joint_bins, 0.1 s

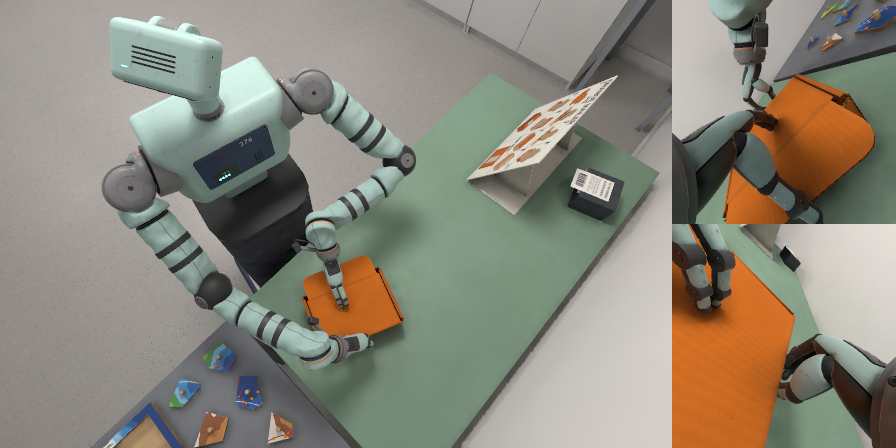R joints 52 6 -24 53 73 -73 -23, 568 20 62, 2 5 -100, 38 92 5, 11, tips 9 28 104, 17 52 105, 3 52 105. L joints 46 39 -73 121 37 -96 108, 401 56 76, 12 -2 -99, -97 21 -12, 81, tips 12 24 95, 18 -102 96, 4 -102 98. Torso joints 308. Base. Camera 669 -64 1143, -37 20 -91, 55 83 -4

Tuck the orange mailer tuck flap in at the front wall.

128 128 128 128 128 128 128 40 129 128 128 128 128 128 128 128 128 124 128 125 129 113 131 131 255 128 128 128 128 128 128 128 128 128 128 128 128 128
